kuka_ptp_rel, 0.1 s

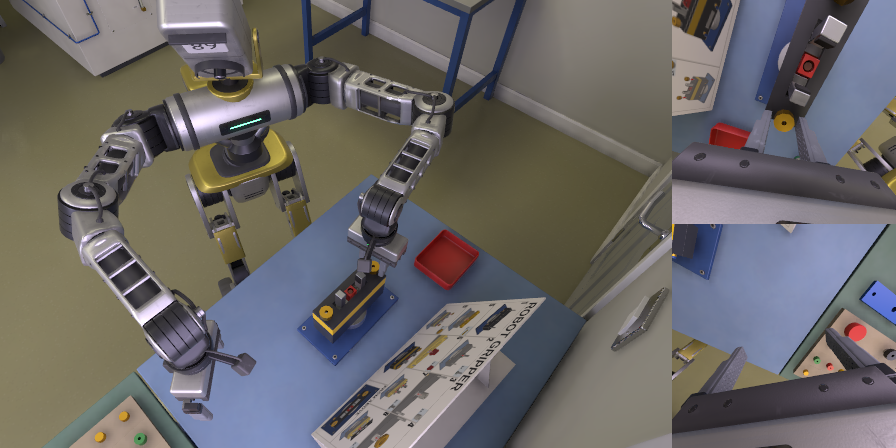R joints 112 23 -116 47 -64 92 -44, 590 -244 193, 0 0 -100, 90 -44 0, 110. L joints 99 31 -92 87 -82 93 -4, 490 132 138, 0 0 -100, -87 -50 0, 35. Torso joints 371. Base. Camera 887 -154 965, -52 26 -81, 44 90 0

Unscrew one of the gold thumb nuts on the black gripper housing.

R: PTP_REL {A1 0.02, A2 0.04, A3 0.00, A4 0.07, A5 0.00, A6 -0.01, A7 0.02}
L: PTP_REL {A1 -0.45, A2 0.02, A3 0.64, A4 0.04, A5 -0.44, A6 0.34, A7 -12.53}
